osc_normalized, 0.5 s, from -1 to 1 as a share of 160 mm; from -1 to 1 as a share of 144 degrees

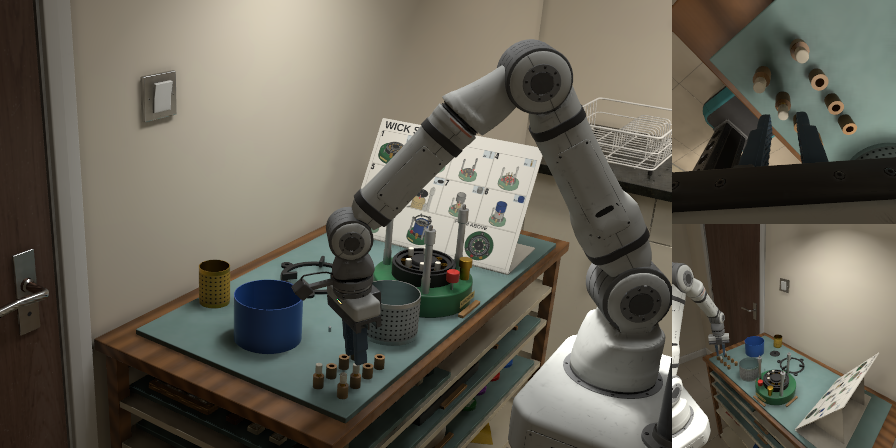R 427 250 79, -6 -10 -99, 85 -52 0, 24. Base. Camera -226 1359 815, 50 -79 -36, -83 -55 5

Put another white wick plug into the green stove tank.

[-0.001, -0.001, -0.102, 0.000, 0.000, 0.001, 0.56, 0.000, 0.000, 0.000]
